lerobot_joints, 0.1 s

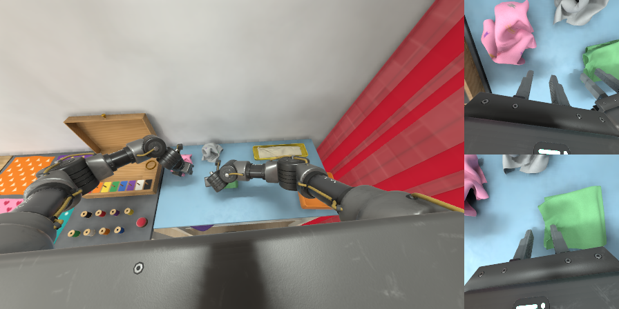R joints 44 0 -93 69 -34 -56 120, 474 57 45, 42 12 -90, 13 -99 -7, 35. L joints 52 31 -79 89 -63 -37 112, 506 198 110, 21 -9 -97, -36 -93 1, 33. Torso joints 917. Base. Head -5 57. Camera 120 -6 839, 54 -5 -84, -9 -100 0
{"right_j1.pos": 44.4, "right_j2.pos": 0.4, "right_j3.pos": -93.4, "right_j4.pos": 69.5, "right_j5.pos": -34.0, "right_j6.pos": -55.6, "right_j7.pos": 120.0, "right_grip.pos": 32, "left_j1.pos": 51.6, "left_j2.pos": 31.5, "left_j3.pos": -79.4, "left_j4.pos": 89.1, "left_j5.pos": -63.2, "left_j6.pos": -37.1, "left_j7.pos": 111.9, "left_grip.pos": 30, "t1.pos": 916.6, "forward.pos": 0.0, "left.pos": 0.0, "turn_left.pos": 0.0, "pan.pos": -4.9, "tilt.pos": 57.0}

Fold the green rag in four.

{"right_j1.pos": 44.8, "right_j2.pos": 2.8, "right_j3.pos": -91.7, "right_j4.pos": 74.5, "right_j5.pos": -35.4, "right_j6.pos": -56.0, "right_j7.pos": 120.4, "right_grip.pos": 36, "left_j1.pos": 51.6, "left_j2.pos": 31.4, "left_j3.pos": -79.4, "left_j4.pos": 89.0, "left_j5.pos": -63.3, "left_j6.pos": -37.1, "left_j7.pos": 112.0, "left_grip.pos": 30, "t1.pos": 916.6, "forward.pos": 0.0, "left.pos": 0.0, "turn_left.pos": 0.0, "pan.pos": -4.8, "tilt.pos": 57.0}
